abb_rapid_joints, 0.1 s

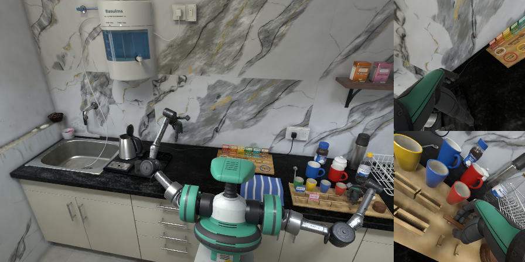R joints 132 106 -85 74 97 -81 -32, 403 -696 26, 0 0 -100, 100 -1 0, 21, tips 15 29 125, 24 65 126, 6 65 125, -10 40 66, -21 39 60. L joints 145 61 -62 85 86 -115 22, 491 365 308, 0 0 -100, -100 0 0, 96, tips 15 12 123, 21 -106 124, 4 -106 125, -13 -107 122, -28 -104 102. Torso joints 87. Base. Camera -796 -23 1010, 88 18 -45, 20 -98 -1
T_ROB_R: MoveAbsJ [131.8,105.7,-85.0,73.8,96.6,-80.7,-31.7], vmax, fine, tool0;
T_ROB_R: g_MoveTo 20.9;
T_ROB_R: Set_thumb [14.6,29.0,124.5];
T_ROB_R: Set_index [23.8,65.0,125.6];
T_ROB_R: Set_middle [6.1,64.6,125.0];
T_ROB_R: Set_ring [-9.5,40.4,65.7];
T_ROB_R: Set_little [-21.4,39.2,59.6];
T_ROB_L: MoveAbsJ [144.5,61.3,-61.7,84.7,85.7,-115.1,22.1], vmax, fine, tool0;
T_ROB_L: g_MoveTo 96.0;
T_ROB_L: Set_thumb [15.1,12.0,123.1];
T_ROB_L: Set_index [21.1,-105.7,124.2];
T_ROB_L: Set_middle [4.0,-106.2,125.3];
T_ROB_L: Set_ring [-12.5,-106.9,121.5];
T_ROB_L: Set_little [-28.1,-104.4,102.2];
Set_torso [86.8];
Set_base [0.0,0.0,0.0];

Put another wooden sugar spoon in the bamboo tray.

T_ROB_R: g_MoveTo 13.3;
T_ROB_R: Set_thumb [14.6,35.0,124.5];
T_ROB_R: Set_index [23.8,59.0,125.6];
T_ROB_R: Set_middle [6.1,60.6,125.0];
T_ROB_R: Set_little [-20.6,39.2,59.1];
Set_base [0.0,0.1,0.0];
